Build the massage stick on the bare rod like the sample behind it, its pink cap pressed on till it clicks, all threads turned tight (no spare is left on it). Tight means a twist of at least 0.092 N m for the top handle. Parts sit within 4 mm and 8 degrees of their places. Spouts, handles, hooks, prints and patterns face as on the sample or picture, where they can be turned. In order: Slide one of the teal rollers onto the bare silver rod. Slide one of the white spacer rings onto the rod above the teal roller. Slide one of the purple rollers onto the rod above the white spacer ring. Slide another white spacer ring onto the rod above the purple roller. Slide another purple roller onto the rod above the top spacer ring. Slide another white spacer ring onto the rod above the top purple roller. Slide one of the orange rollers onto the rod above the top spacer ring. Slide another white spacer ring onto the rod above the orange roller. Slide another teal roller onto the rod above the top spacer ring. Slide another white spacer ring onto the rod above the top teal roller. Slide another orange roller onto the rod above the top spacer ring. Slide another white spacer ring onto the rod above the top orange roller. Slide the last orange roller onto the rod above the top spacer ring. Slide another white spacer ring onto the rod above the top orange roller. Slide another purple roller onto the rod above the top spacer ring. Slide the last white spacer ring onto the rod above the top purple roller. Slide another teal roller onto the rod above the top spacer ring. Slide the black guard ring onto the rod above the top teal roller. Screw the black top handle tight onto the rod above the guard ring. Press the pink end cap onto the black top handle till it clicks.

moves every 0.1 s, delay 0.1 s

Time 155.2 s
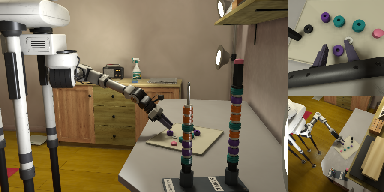C512 R535612583573567485480500402043e414549633

R500509499e501503500
R500513500e501508499
R500515500e499512499
R500513500
R500509500
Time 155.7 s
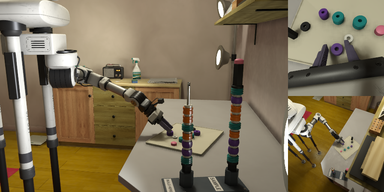C512 R535617583573567485480500402043e415552632

R500505500
R500503500500500500460
R500502500500500500460
R500501500500500500460
hold
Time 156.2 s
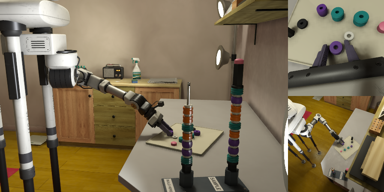C512 R535620583573567485480500402043e415555632

R500500500500500500490
R500500500500500500490
R500499500500500500490
R500493500
R500485499
R500473498
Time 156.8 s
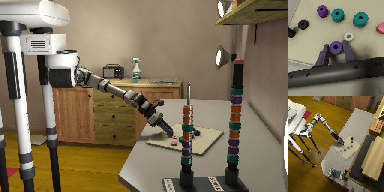C512 R535618582573567485480500402034e415554632

R499463495e502468503
R499457485500502500500
R500457473500503500500
R500459460500504500500
R499460452500506500500e523479497
